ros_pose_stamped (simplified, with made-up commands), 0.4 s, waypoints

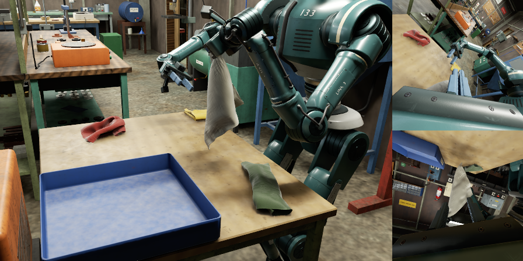R 412 -204 196, -2 98 -19, -86 -11 -50, 44. L 420 19 361, -1 -92 -39, -83 -21 52, 2. Base. Camera 873 958 518, -37 -85 -37, -92 40 2
right_pose: {position: {x: 0.4124, y: -0.2038, z: 0.1961}, orientation: {x: -0.675, y: 0.375, z: 0.318, w: 0.550}}
right_gripper: {position: 0.0437}
left_pose: {position: {x: 0.4202, y: 0.0194, z: 0.3613}, orientation: {x: 0.736, y: -0.393, z: 0.256, w: 0.488}}
left_gripper: {position: 0.0020}
base: {forward: 0.0000, left: 0.0000, turn_left: 0.000}

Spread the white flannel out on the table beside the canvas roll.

right_pose: {position: {x: 0.4123, y: -0.1905, z: 0.1714}, orientation: {x: -0.589, y: 0.442, z: 0.419, w: 0.532}}
left_pose: {position: {x: 0.4203, y: 0.0167, z: 0.3770}, orientation: {x: 0.691, y: -0.472, z: 0.305, w: 0.454}}
left_gripper: {position: 0.0040}
base: {forward: 0.0002, left: 0.0000, turn_left: 0.000}
